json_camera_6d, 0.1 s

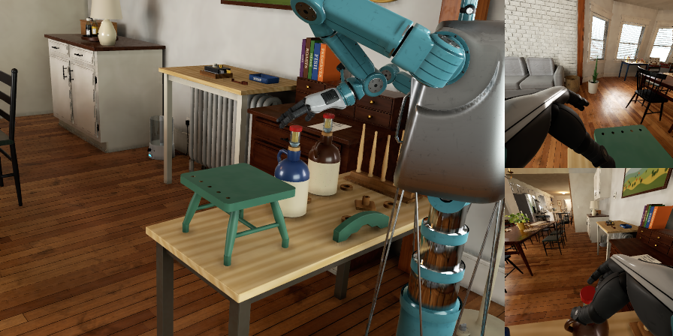R 321 -246 1963, -69 72 6, -27 -33 90, 35, tips 16 12 124, 13 81 126, 6 44 74. L 117 -132 1395, -59 48 65, 68 -15 72, 96, tips 15 12 123, 21 -106 124, 4 -106 125. Base. Camera 763, 5 -94 -33
{"right": {"position": [0.321, -0.246, 1.963], "rotation": [-0.670, -0.609, -0.425, -0.271, -0.331, 0.904], "gripper": 0.035, "thumb": [0.016, 0.012, 0.124], "index": [0.013, 0.081, 0.126], "middle": [0.006, 0.044, 0.074]}, "left": {"position": [0.117, -0.132, 1.395], "rotation": [-0.440, -0.865, 0.242, 0.681, -0.145, 0.718], "gripper": 0.096, "thumb": [0.015, 0.012, 0.123], "index": [0.021, -0.106, 0.124], "middle": [0.004, -0.106, 0.125]}, "base": [0.000, 0.000, 0.000]}

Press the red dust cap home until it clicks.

{"right": {"position": [0.329, -0.282, 1.949], "rotation": [-0.667, -0.613, -0.423, -0.272, -0.327, 0.905], "gripper": 0.035, "thumb": [0.015, 0.013, 0.124], "index": [0.014, 0.081, 0.125], "middle": [0.006, 0.044, 0.074]}, "left": {"position": [0.117, -0.132, 1.395], "rotation": [-0.440, -0.864, 0.243, 0.681, -0.145, 0.718], "gripper": 0.096, "thumb": [0.015, 0.012, 0.123], "index": [0.021, -0.106, 0.124], "middle": [0.004, -0.106, 0.125]}, "base": [0.000, 0.000, 0.000]}
